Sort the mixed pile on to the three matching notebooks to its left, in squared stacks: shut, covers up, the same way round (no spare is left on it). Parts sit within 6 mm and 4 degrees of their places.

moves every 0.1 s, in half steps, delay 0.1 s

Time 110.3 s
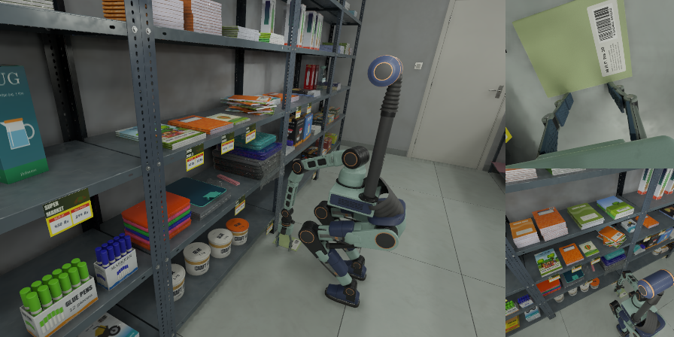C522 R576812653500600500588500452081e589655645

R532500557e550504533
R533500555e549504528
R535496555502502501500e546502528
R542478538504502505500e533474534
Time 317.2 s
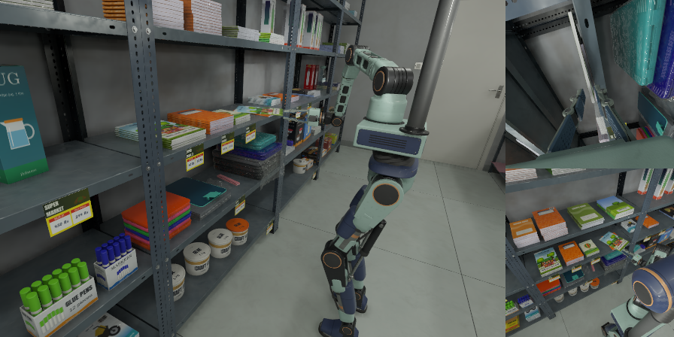C522 R555579648403499525499600501024e626496602

R461500508
R463500509
R466500508498500499476
R478502504
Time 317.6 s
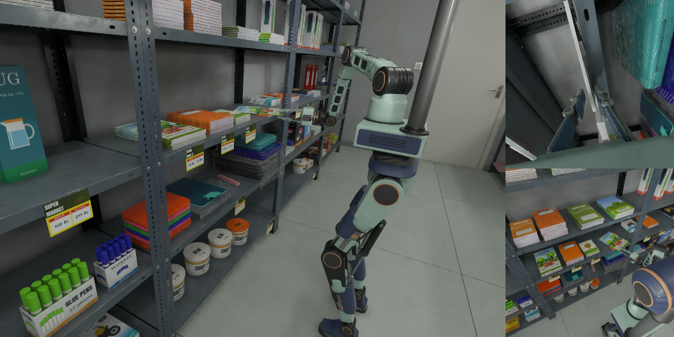C522 R547579650403500525500600500023e622496602

hold
R502498501
R502492501
R500474500501502503500
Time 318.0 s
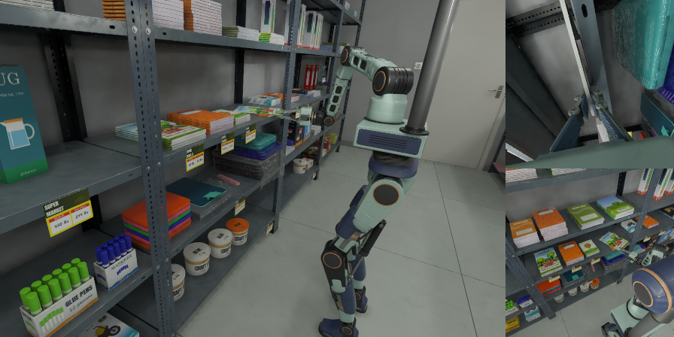C522 R546578650403500525500600499007e621496602

R500460500502500504500
R500468500
R500486500504500505500
hold
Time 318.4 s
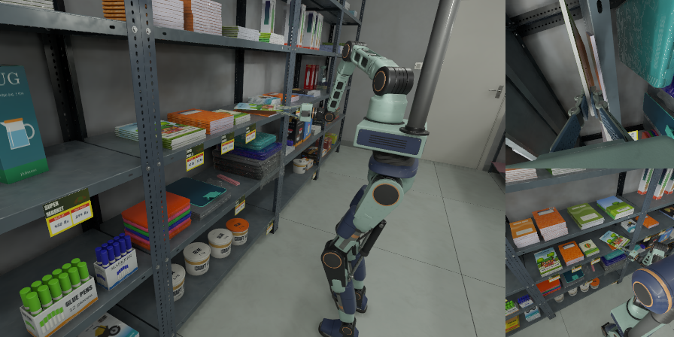C522 R546573650403499525499600500007e622492601

hold
R478484461
R456472422502504504500
R442468406501504503500e465454477
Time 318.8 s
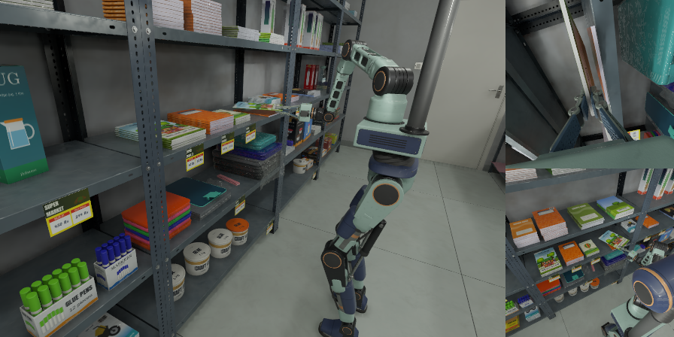C522 R541571642404498528498600500007e620487599

R444472407501502503500
R446474408503502502500
R446476408502502501500
R444478407501502503500
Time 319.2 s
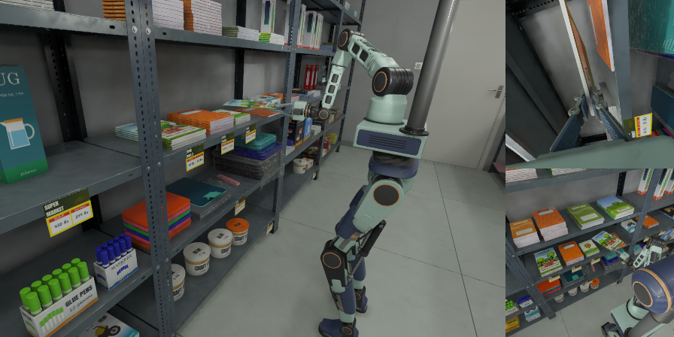C522 R530565623405500532500600500007e612478594

R442480406501502503500
R444482407502502501500
R445480406502500501500e447484474
R446482408502500501500e445494475
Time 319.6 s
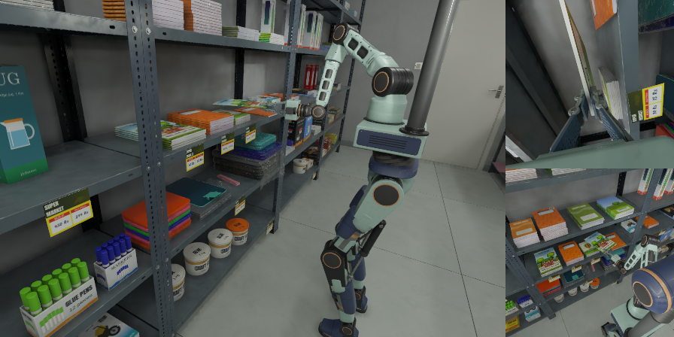C522 R517561602407501536501600500007e602475588

R444482407501502503500
R444486407501502503500
R445488406501502503500
R446488408502502504500
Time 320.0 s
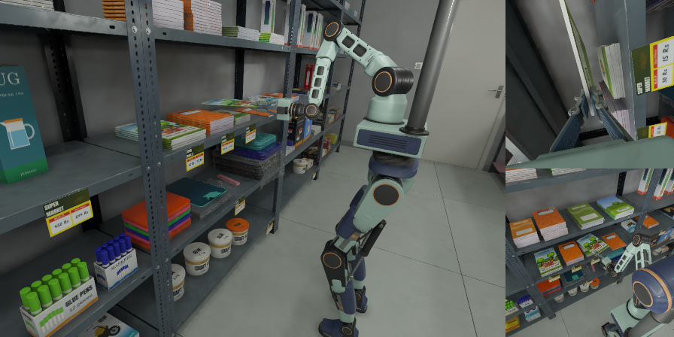C522 R505558582408502540502600499007e590476582

R446490408503502502500
R446492408502502501500
R444494407501502503500
R446496408502502504500
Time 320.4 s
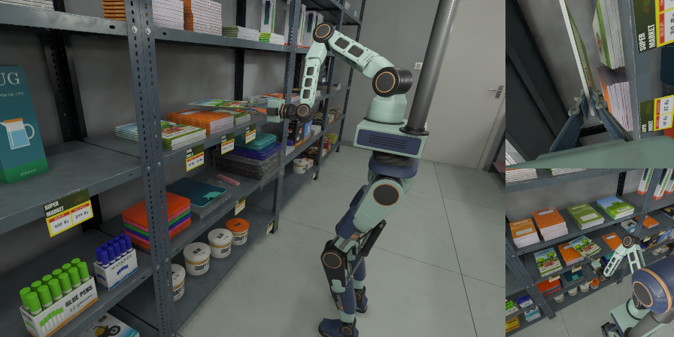C522 R493557562410502543502600499007e576481575

R445496406502504504500e430532443
R447498407502504504500
R443500405502502504500
R446502408502502504500
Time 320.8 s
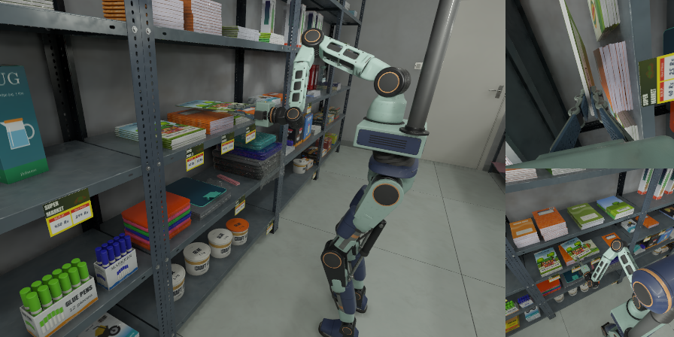C522 R481557541412501548501600500007e561489561

R447502410501502503500
R447502407501504503500
R446504408502504504500
R446504408503502502500
